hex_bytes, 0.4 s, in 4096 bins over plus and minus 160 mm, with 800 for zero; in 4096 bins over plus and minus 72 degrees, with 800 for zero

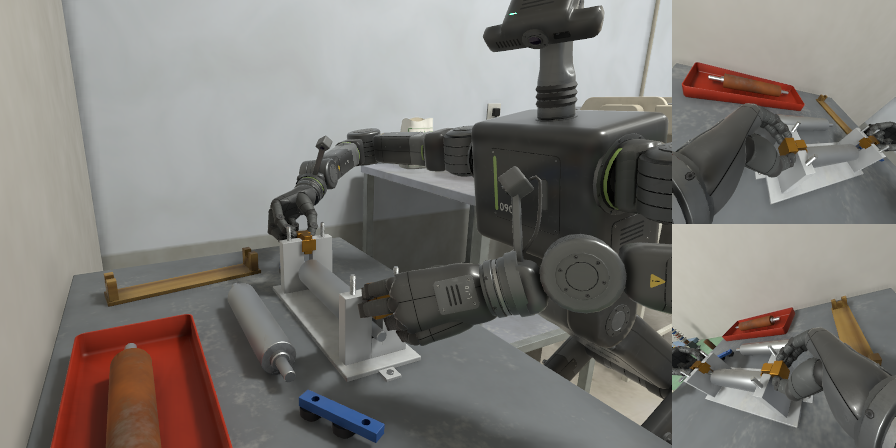R -65 238 776, 34 48 -81, -91 -4 -40, 21, tips 15 29 124, 24 65 125, 6 65 125, -10 42 56, -22 42 51. L 60 239 506, -39 49 78, 90 2 44, 21, tips 15 -28 124, 23 -64 125, 6 -64 125, -10 -42 56, -22 -41 51. Base. Camera 340, 0 27 96, 100 0 0

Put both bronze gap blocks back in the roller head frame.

72D7F9874800800800F0080080080080080080080080080080080080080080080073280486D800800800F06800800800800800800800800800800800800800800800800800800
